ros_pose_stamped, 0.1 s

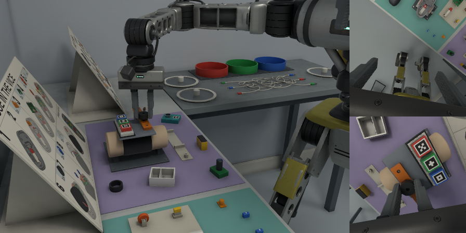R 437 -362 122, 0 0 -100, 72 -69 0, 25. L 382 130 391, 0 0 -100, 0 -100 0, 110. Base. Camera 888 267 454, -61 -68 -41, -74 67 -1
right_pose: {position: {x: 0.4367, y: -0.3621, z: 0.1219}, orientation: {x: 0.920, y: 0.391, z: 0.002, w: 0.000}}
right_gripper: {position: 0.0251}
left_pose: {position: {x: 0.3824, y: 0.1303, z: 0.3906}, orientation: {x: 1.000, y: 0.001, z: 0.000, w: 0.000}}
left_gripper: {position: 0.1100}
base: {forward: 0.0000, left: 0.0000, turn_left: 0.000}

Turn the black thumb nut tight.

right_pose: {position: {x: 0.4366, y: -0.3620, z: 0.1230}, orientation: {x: 0.922, y: 0.387, z: 0.002, w: 0.000}}
right_gripper: {position: 0.0001}
left_pose: {position: {x: 0.3822, y: 0.1304, z: 0.3907}, orientation: {x: 1.000, y: 0.001, z: 0.000, w: 0.000}}
base: {forward: -0.0002, left: 0.0000, turn_left: 0.000}
